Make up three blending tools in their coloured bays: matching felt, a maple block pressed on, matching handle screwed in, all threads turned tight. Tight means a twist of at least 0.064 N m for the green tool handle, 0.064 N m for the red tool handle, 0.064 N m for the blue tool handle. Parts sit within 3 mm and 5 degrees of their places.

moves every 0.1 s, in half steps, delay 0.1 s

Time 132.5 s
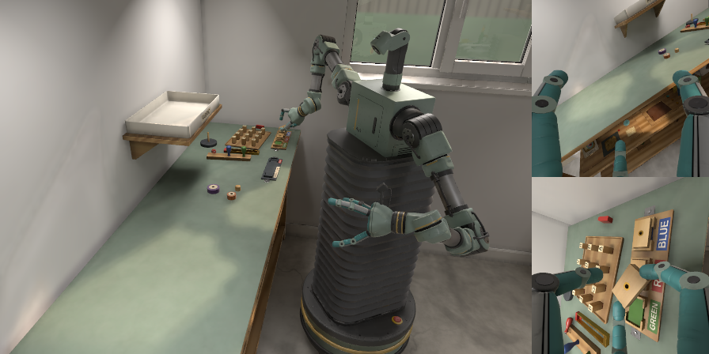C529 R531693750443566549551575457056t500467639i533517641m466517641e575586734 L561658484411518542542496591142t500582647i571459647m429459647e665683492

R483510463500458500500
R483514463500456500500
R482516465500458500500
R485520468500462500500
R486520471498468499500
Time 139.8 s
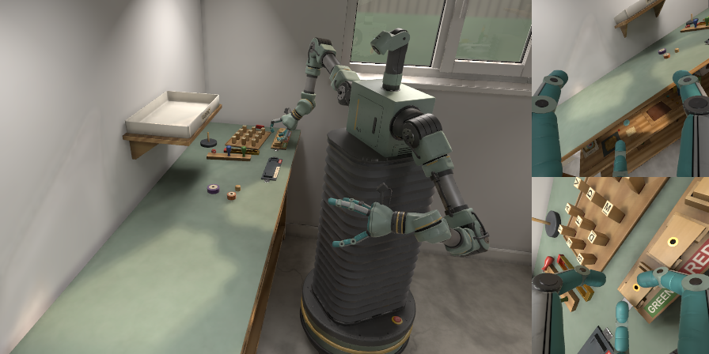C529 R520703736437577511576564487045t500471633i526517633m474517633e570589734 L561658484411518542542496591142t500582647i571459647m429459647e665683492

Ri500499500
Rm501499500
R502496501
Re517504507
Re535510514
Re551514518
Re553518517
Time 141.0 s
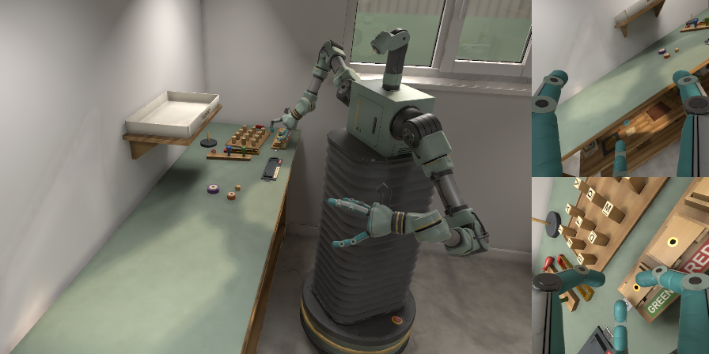C529 R520703736437577511576564487043t500470632i526515633m475515633e585594738 L561658484411518542542496591142t500582647i571459647m429459647e665683492

Re546524510
Re542524508
Re536524506
R501496498e535522505
Re539526505
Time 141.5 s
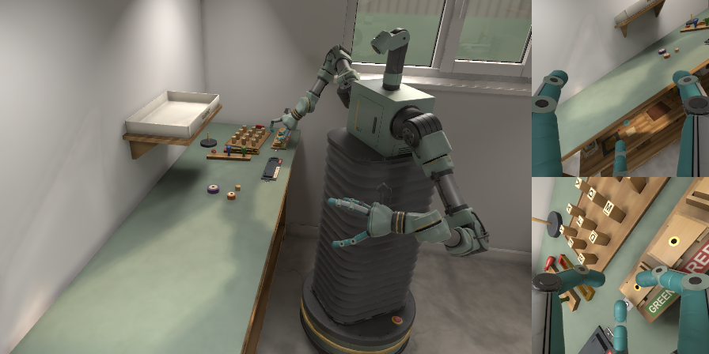C529 R521703736437577511575564487043t500470632i526515633m475515633e594599740 L561658484411518542542496591142t500582647i571459647m429459647e665682492

Re537526504
Re535528504
Re532526502
hold
hold
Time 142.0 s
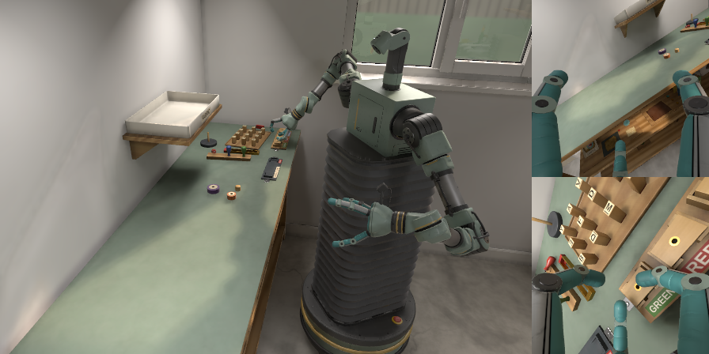C529 R521703736437577511575564487043t500470632i526515633m475515633e602605741 L561658484411518542542496591142t500582647i571459647m429459647e665682492

hold
hold
R492494493499500497500
R482490482499500493500
R463486463496500483500
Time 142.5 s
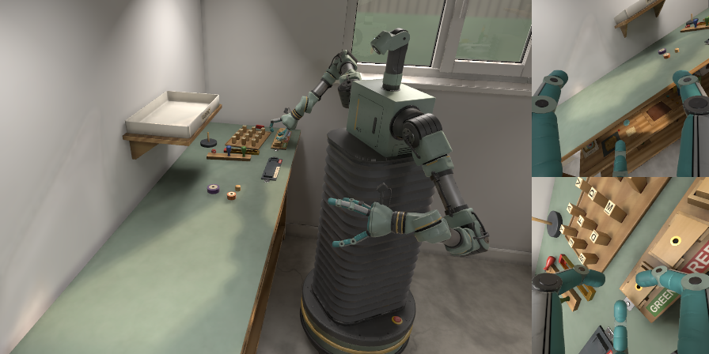C529 R520703735438577511576563486043t500470632i526515633m475515633e603606741 L561658484411518542542496591142t500582647i571459647m429459647e664683492

R448484448496500477500e392452489
R436482435495500470500e378456481
R432480429495500470500
R431480426494500467500
R431478426493500469500
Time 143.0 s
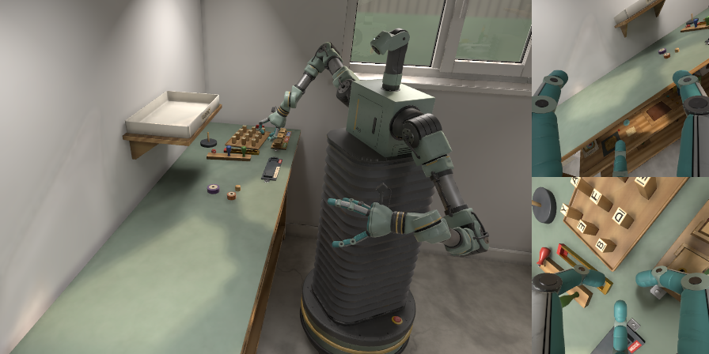C529 R507700723455589509587546485043t500470632i526515633m475515633e580596738 L560658484411518542542496591142t500582647i571459647m429459647e664683492

R431478425492500467500e425546489
R431478425491502468500e432578492
R432478423492500467500
R435482426492500467500
R437484431493500469500e423654466
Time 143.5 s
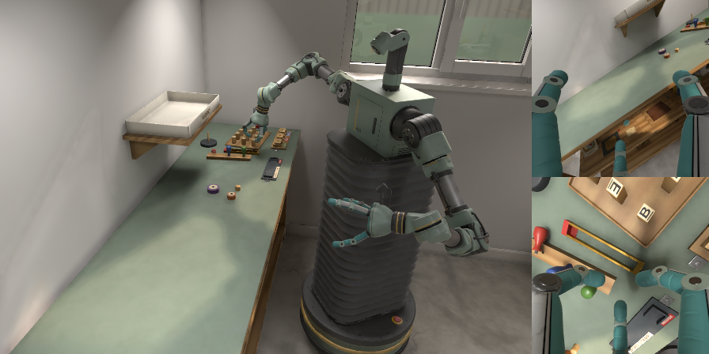C529 R492696706480598504596521483043t500470632i526515633m475515633e562607735 L561658484411518542542496591142t500582647i571459647m429459647e665683492

R443490438494500472500e419640450
R452498448496500477500e421608440
R465508460499498482500
R481512477500500489500
R493512491
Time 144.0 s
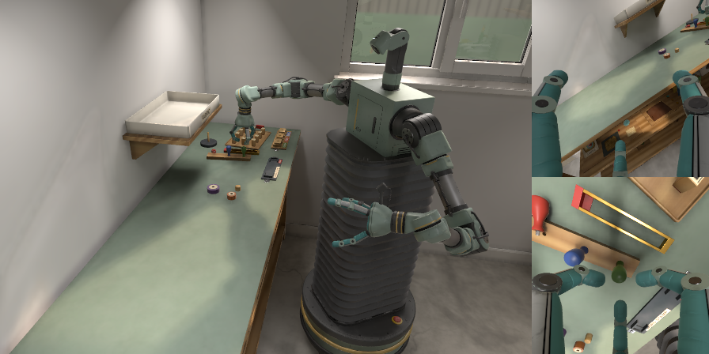C529 R480696694499600499598501483043t500470632i526515633m475515633e546636725 L560658484411518542542496591142t500582647i571459647m429459647e665682492

hold
R502500501
hold
hold
R504508502
R506518502
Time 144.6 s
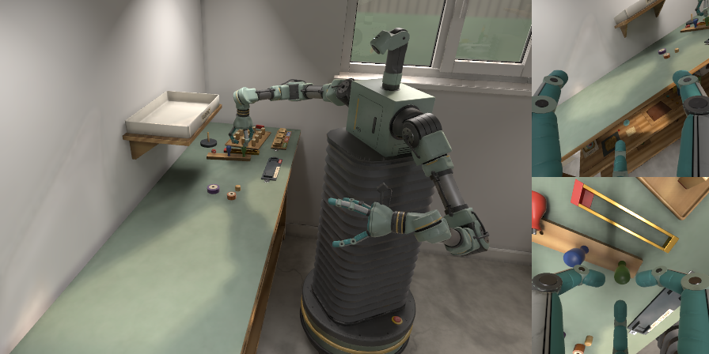C529 R480698693500600500598500482043t500470632i526515633m475515633e543638723 L561658484411518542542496591142t500582647i571459647m429459647e665682492

R506528502
R506532502502498501500
R504528502
R502520501t500505500i496497500m504498500
R502510501500502500500t500513500i489494500m511494500
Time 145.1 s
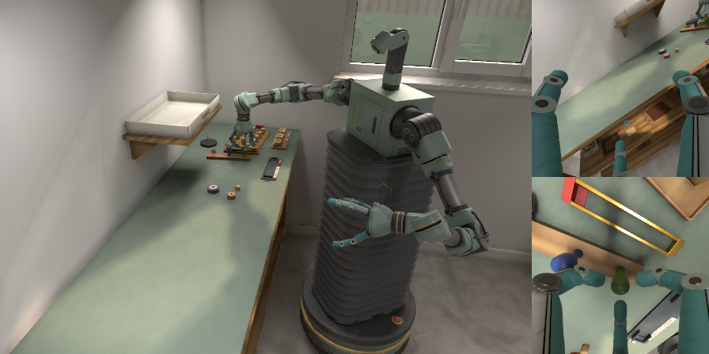C529 R480704694500600500599500483043t500470632i526515633m475515633e544640723 L561658484411518542542496591142t500582647i571459647m429459647e665682492

Ri489494500m511494500
Rt500510500i490494500m510494500
Rt500501500i495497499m505497499
Rt500497499i498498498m502498498
Rt500499497i495497495m505497495
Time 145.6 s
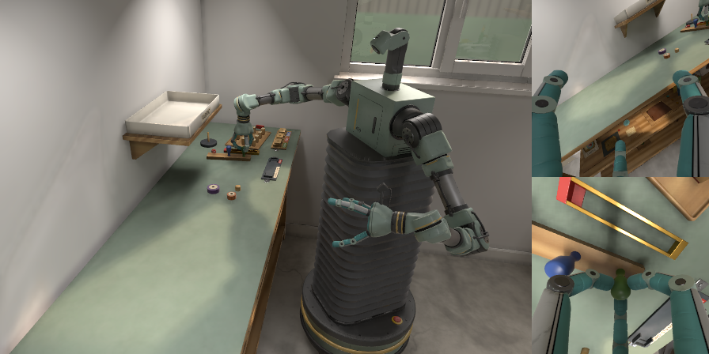C529 R480705694500600500598500482020t500482634i516509634m484509634e544641723 L561658484411518542542496591142t500582647i571459647m429459647e665682492

Rt500503496i492496493m508496493
R502496501i493497495m508497495
R502488501m507497496
R502480501
R503464499
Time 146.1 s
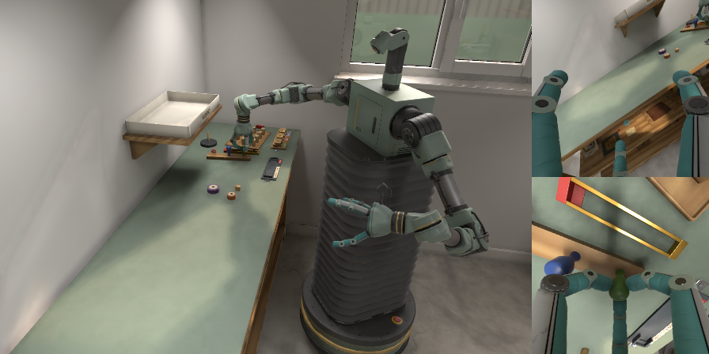C529 R480705694500600500598500482020t500480631i515508632m485508632e544641723 L561658484411518542542496591142t500582647i571459647m429459647e665682492

R503452499
R503440499
R503438499
R502438501
R502442501
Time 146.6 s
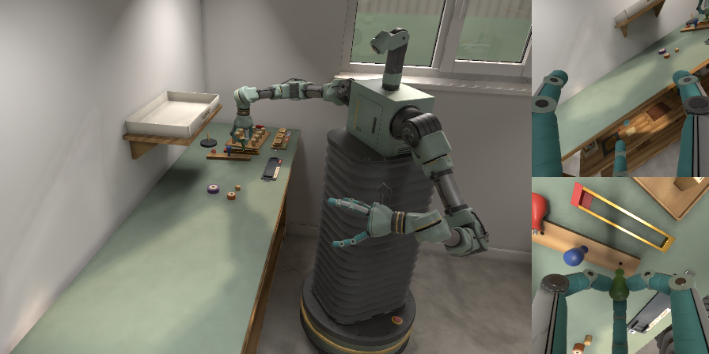C529 R480695694500600500598500482019t500481631i515508632m485508632e544636724 L561658484411518542542496591142t500582647i571459647m429459647e665682492

R502454501
R503468499
R503482499
hold
hold
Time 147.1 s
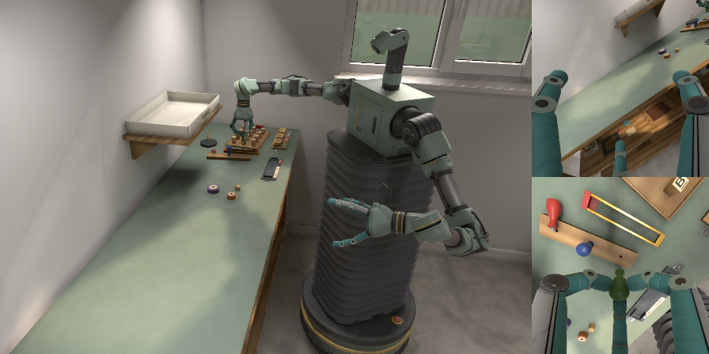C529 R480686694500600500598500482019t500481631i515508632m485508632e543633724 L561658484411518542542496591142t500582647i571459647m429459647e665682492

hold
B501500497
B502501490
Rt500503499i494497497m506496497 B505502478
B508504466
B511505455
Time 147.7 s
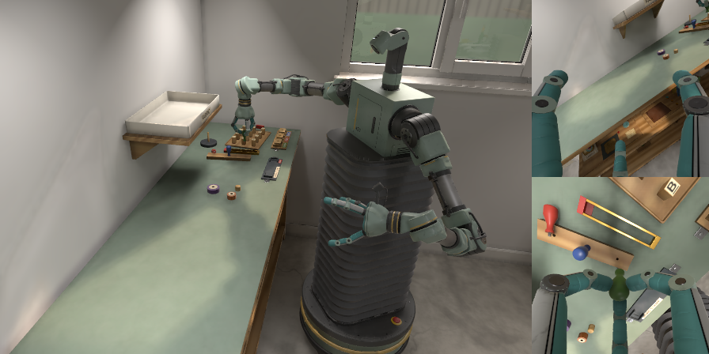C529 R482686697500600500598500480019t500481631i515508632m485508632e546633726 L557658485412518544544496590142t500582647i571459647m429459647e661682490

B513505446
B515505437
B517506430
B518507425
B519507421
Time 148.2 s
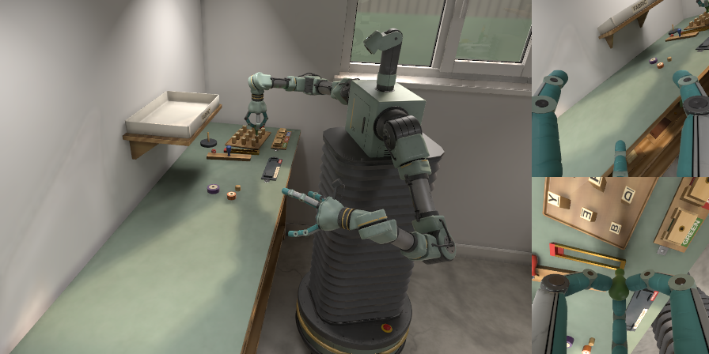C529 R498686719500600501592500460020t500480631i515508632m485507632e566633734 L528658496423518561562496579142t500582647i571459647m429459647e631682480

B520507419
B520507418
B519506420
B518506424
B517506429
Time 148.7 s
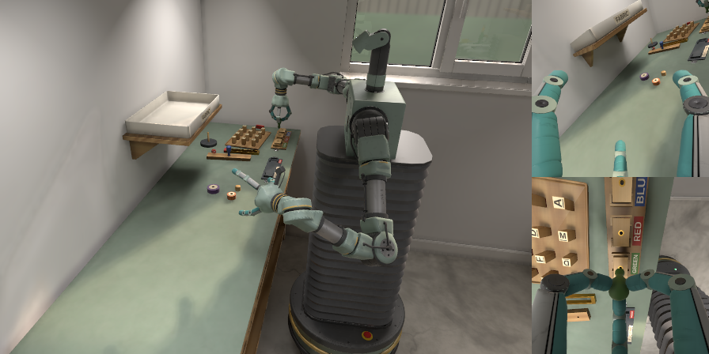C529 R528686744500600500576500435020t500480631i515508632m485507632e598633739 L492658522444518581582495557142t500582647i571459647m429459647e586682477

B516506435
Ri495496496m506496495 B514505444
B511504454
B508503464
B506503475
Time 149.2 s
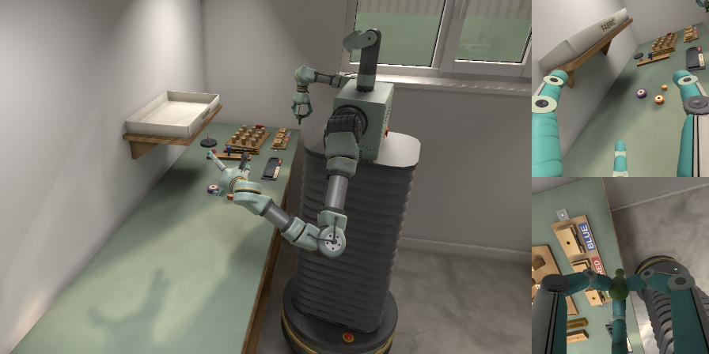C529 R555686757500600500560500420020t500480631i515507632m485507632e623633737 L471658549463518591592496538142t500582647i571459647m429459647e553682484

B503502487
hold
hold
hold
hold
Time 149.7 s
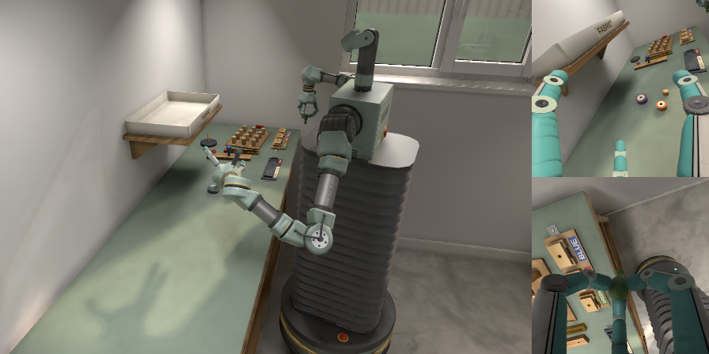C529 R562686759500600500556500417020t500480631i516507632m485507631e628633735 L467658555468518593594496533142t500582647i571459647m429459647e546682486

hold
R490496492
R479494483
R458494470
R440492461
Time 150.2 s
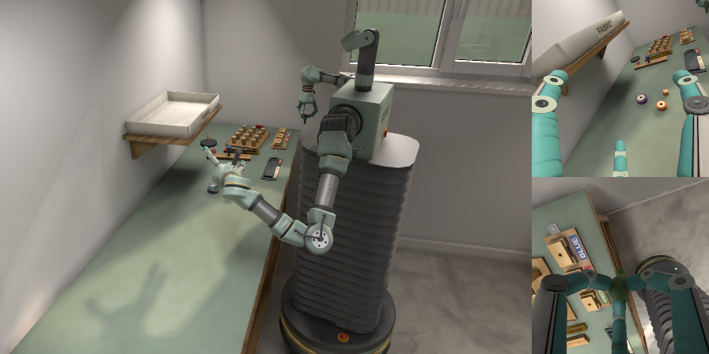C529 R560685758500600500556500417020t500480631i516507632m485507631e626634735 L467658555468518593594496533142t500582647i571459647m429459647e546682486

R420492448
R408490441t500504498i494497497m505496497
R401490436
R402490434
R410496440498500499500
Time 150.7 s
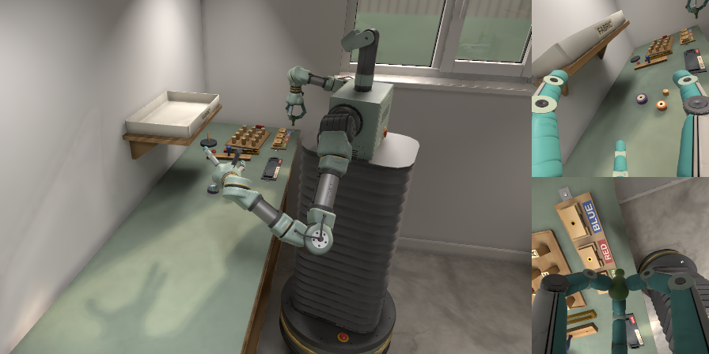C529 R542684747500600501556501417020t500480631i515507632m484507632e610639736 L467658555468518593594496533142t500582647i571459647m429459647e546682486

R422506447
R442524461
R459540473
R480552485
R493552495
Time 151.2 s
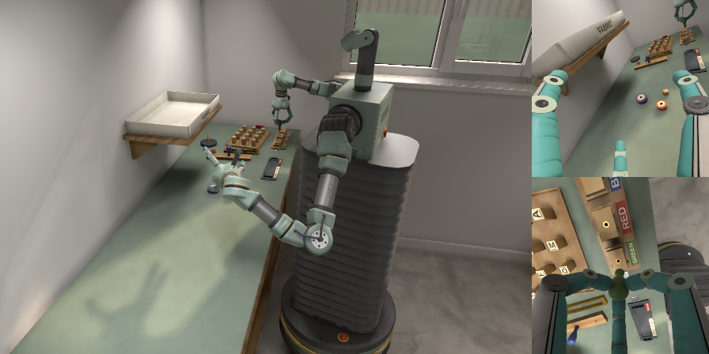C529 R525688736501600500556500417020t500480631i515507632m484507632e593643733 L467658555468518593594496533142t500582647i571459647m429459647e546682486

R501542498
R503528499
R503514499
hold
hold
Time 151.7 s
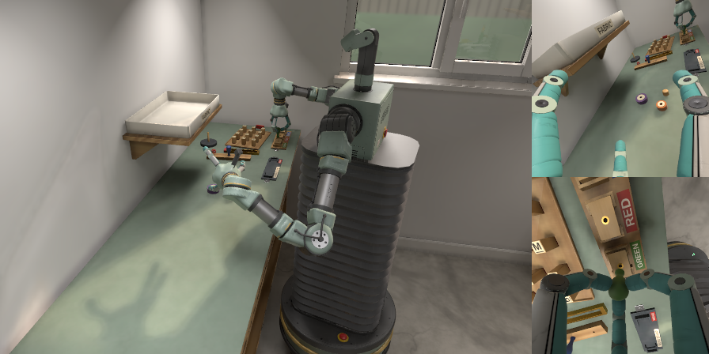C529 R524697736501600500556500417020t500480631i515507632m484507632e593648731 L467658555468518593594496533142t500582647i571459647m429459647e546682486

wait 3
R502496501
hold
Rt500504497i495496497
R503496499
hold
hold
R503500499
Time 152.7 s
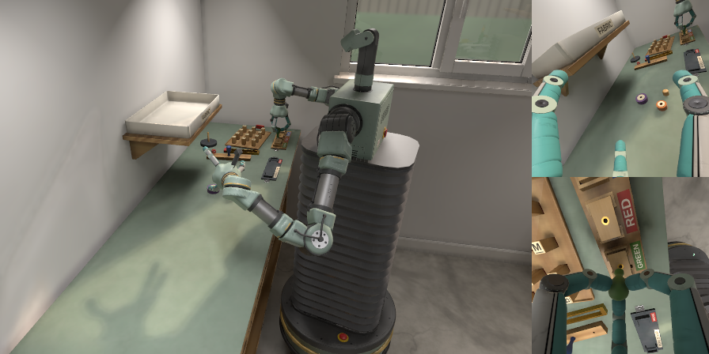C529 R524697736500600500556500417020t500480631i515507632m484507632e593648731 L467658555468518593594496533142t500582647i571459647m429459647e546682486

R503504499
R504510500502498501500
R504514500
R504516500e501520492
R503516499
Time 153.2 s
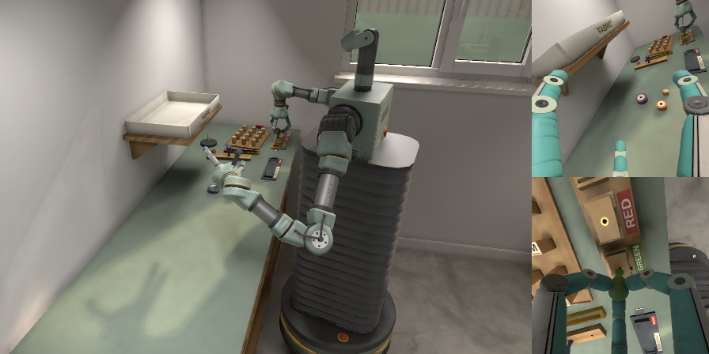C529 R524699736500600501557500418020t500480631i515507632m484507632e594649731 L467658555468518593594496533142t500582647i571459647m429459647e546682486

R503514499
R503510499
hold
hold
R502500501500524500500
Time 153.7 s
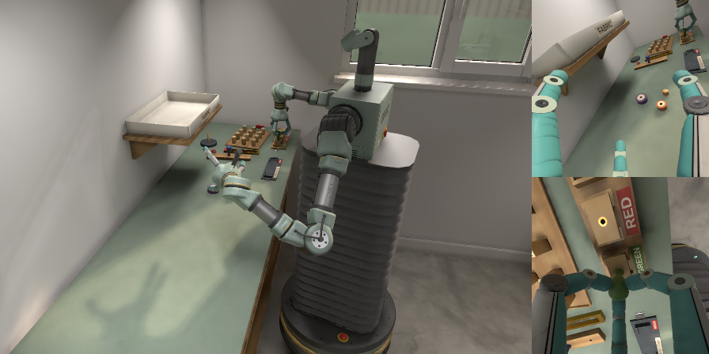C529 R524702736500600501557501418020t500480631i515506632m484507632e594652729 L467658555468518593594496533142t500582647i571459647m429459647e546682486

R502500501500550500500
R501500503498584499500
R501500503498608499500
R501500503498622499500
R503500503500626500500
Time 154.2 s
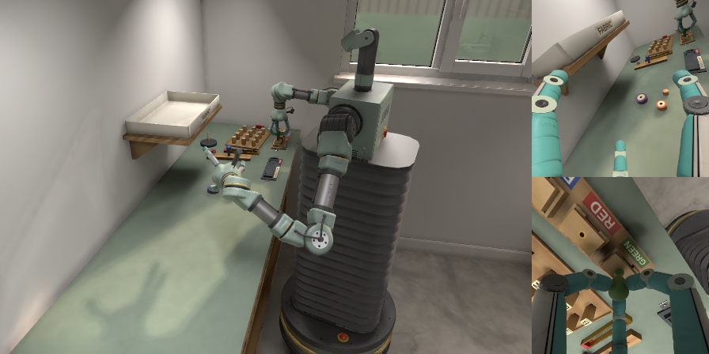C529 R524702736500600500506500400020t500480631i515506632m485507632e594650730 L467658555468517593594496533142t500582647i571459647m429459647e546682486

R503500503500626500500
R504500502500626500500e498490504
R504500502498628499500
R504500502498628499500
R504500502498628499500
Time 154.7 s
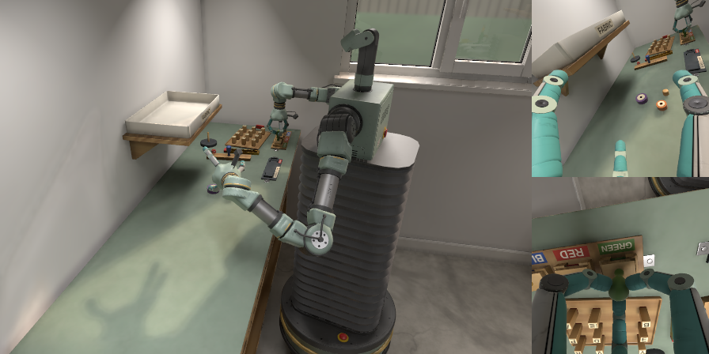C529 R524702736500600500420500440020t500480631i516506632m485507632e594646732 L467658555468517593594496533142t500582647i571459647m429459647e546682486

R504500502498626499500
R504500502498626499500
R504500502498626499500
R504500500498626499500
R504500500498626499500
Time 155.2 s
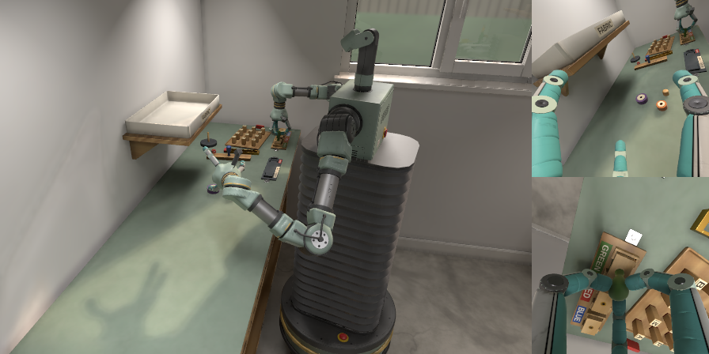C529 R524702736500600500406500535020t500480631i516506632m485507631e594642733 L467658555468518593594496533142t500582647i571459647m429459647e546682486

R503500499498626499500
R503500499498626499500
R503500497498626499500e497494501
R503500497498626499500
R501500498500626500500
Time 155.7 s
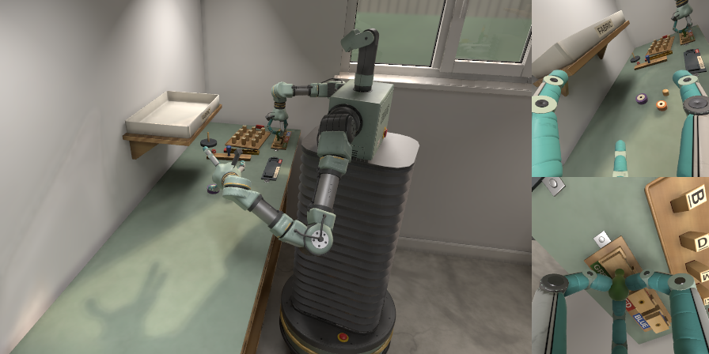C529 R524702736500600499478501598020t500480631i516506632m485507631e594639734 L467658555468518593594496533142t500582647i571459647m429459647e546682486

R501500498500618500500t500503499i496498498m504496498
R503498499500582500500t500501499i498499499m501499499
R503498499498534499500t500499500i501500500m500501500
R501498498500468500500t500498500i502501500m498501500
R501498498500416500500t500497500i503502500m497502500
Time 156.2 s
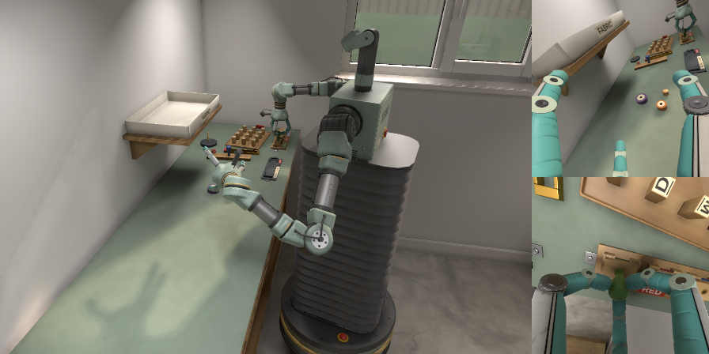C529 R524702736500600500541500591022t500479631i517507632m484508632e595637734 L467658555468518593594496533142t500582647i571459647m429459647e546682486

R501498498502384501500t500496500i504502500m496502500
R503496499502376501500i505504500m495504500
R503498499502376501500t500498501i504504500
R502496501500376500500m497503501
R502498501500376500500i501502501m499502501
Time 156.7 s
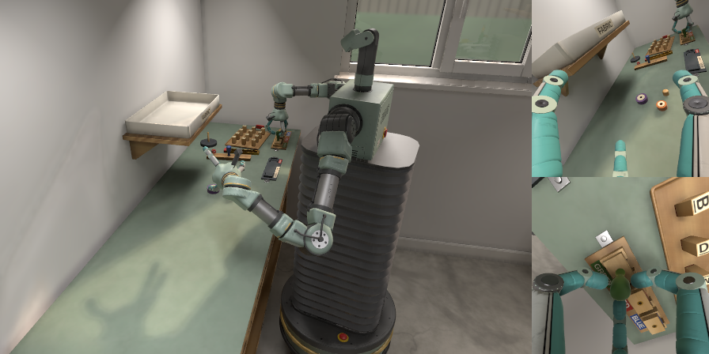C529 R524702736500600500455500589034t500474631i522511632m478511632e594639734 L467658555468518593594496533142t500582647i571459647m429459647e546682486

R503498499500376500500t500500501
R501496498501376503500e496520494
R501496498501374503500
R503496499502374501500
R503498499502376501500
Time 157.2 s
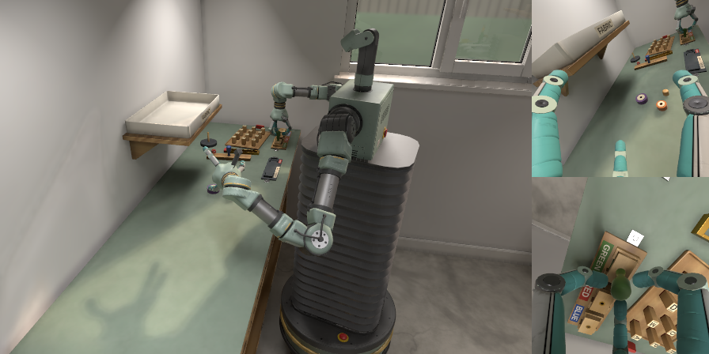C529 R524702736500600500401500511036t500474633i523513633m478513633e594643733 L467658555468518593594496533142t500582647i571459647m429459647e546682486

R503498499502376501500
R501498498502376501500
R503496499502376501500
R502496501500376500500e493522491
R503496499500376500500
